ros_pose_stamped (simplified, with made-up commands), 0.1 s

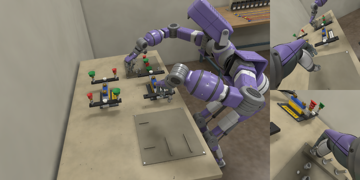R 638 -324 50, 7 1 -100, 98 17 7, 0, tips 15 37 124, 17 57 126, 6 44 69, -10 40 61. L 506 247 196, 0 0 -100, -38 93 0, 42, tips 15 -18 124, 24 -75 126, 6 -75 125, -10 -40 66. Base. Camera 706 982 825, -5 -80 -60, -99 13 -9
right_pose: {position: {x: 0.6384, y: -0.3238, z: 0.0503}, orientation: {x: 0.642, y: 0.766, z: 0.024, w: 0.024}}
right_gripper: {position: 0.0000}
right_thumb: {thumb_x: 0.0152, thumb_y: 0.0368, thumb_z: 0.1244}
right_index: {index_x: 0.0167, index_y: 0.0570, index_z: 0.1256}
right_middle: {middle_x: 0.0063, middle_y: 0.0441, middle_z: 0.0690}
right_ring: {ring_x: -0.0100, ring_y: 0.0404, ring_z: 0.0612}
left_pose: {position: {x: 0.5062, y: 0.2470, z: 0.1960}, orientation: {x: -0.192, y: 0.981, z: 0.002, w: 0.002}}
left_gripper: {position: 0.0418}
left_thumb: {thumb_x: 0.0152, thumb_y: -0.0184, thumb_z: 0.1244}
left_index: {index_x: 0.0242, index_y: -0.0753, index_z: 0.1256}
left_middle: {middle_x: 0.0062, middle_y: -0.0751, middle_z: 0.1253}
left_ring: {ring_x: -0.0099, ring_y: -0.0401, ring_z: 0.0657}
base: {forward: 0.0000, left: 0.0000, turn_left: 0.000}

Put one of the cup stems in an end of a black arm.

right_pose: {position: {x: 0.6384, y: -0.3237, z: 0.0653}, orientation: {x: 0.642, y: 0.766, z: 0.024, w: 0.024}}
right_thumb: {thumb_x: 0.0161, thumb_y: 0.0454, thumb_z: 0.1218}
right_index: {index_x: 0.0178, index_y: 0.0486, index_z: 0.1229}
right_middle: {middle_x: 0.0063, middle_y: 0.0440, middle_z: 0.0670}
right_ring: {ring_x: -0.0100, ring_y: 0.0404, ring_z: 0.0591}
left_pose: {position: {x: 0.5061, y: 0.2470, z: 0.1960}, orientation: {x: -0.192, y: 0.981, z: 0.002, w: 0.002}}
left_gripper: {position: 0.0416}
left_thumb: {thumb_x: 0.0151, thumb_y: -0.0186, thumb_z: 0.1243}
left_index: {index_x: 0.0242, index_y: -0.0752, index_z: 0.1256}
left_middle: {middle_x: 0.0061, middle_y: -0.0749, middle_z: 0.1254}
left_ring: {ring_x: -0.0099, ring_y: -0.0399, ring_z: 0.0657}
base: {forward: -0.0002, left: 0.0001, turn_left: 0.000}
